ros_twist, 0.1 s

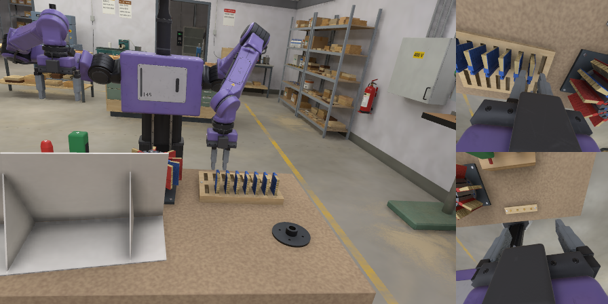R 370 -317 289, 0 0 -100, 0 -100 0, 94. L 518 196 120, -1 0 -100, -7 -100 0, 27. Base. Camera 1401 20 515, -91 21 -36, 18 98 10

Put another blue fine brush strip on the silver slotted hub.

right_twist: {linear: {x: 0.000, y: 0.000, z: 0.000}, angular: {x: 0.00, y: 0.00, z: 0.00}}
right_gripper: {position: 0.094}
left_twist: {linear: {x: -0.001, y: 0.001, z: -0.077}, angular: {x: 0.00, y: 0.00, z: 0.00}}
left_gripper: {position: 0.027}
cmd_vel: {linear: {x: 0.000, y: 0.000}, angular: {z: 0.00}}
